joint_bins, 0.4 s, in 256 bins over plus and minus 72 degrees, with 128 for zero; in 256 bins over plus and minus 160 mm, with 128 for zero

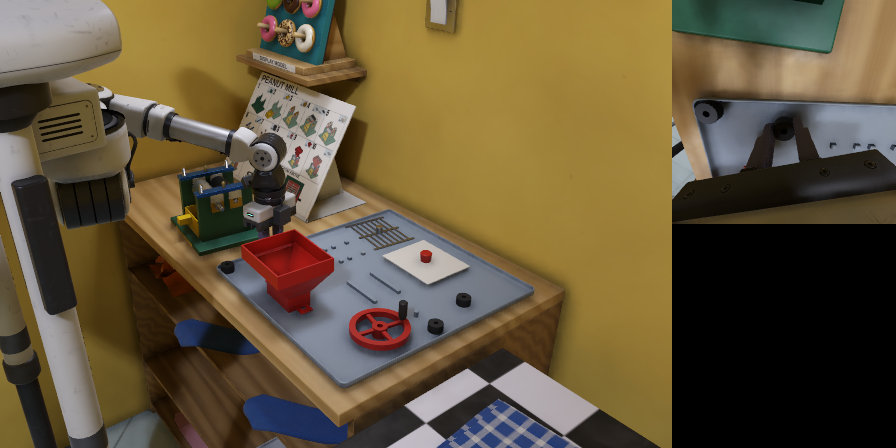R joints -72 94 101 126 93 78 -153, 622 67 28, 0 0 -100, 99 15 0, 26. Torso joints 627. Base. Camera -77 -887 693, 61 65 -46, 73 -68 1

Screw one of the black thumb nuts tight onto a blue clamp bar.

121 136 115 125 113 134 125 1 128 128 128 128
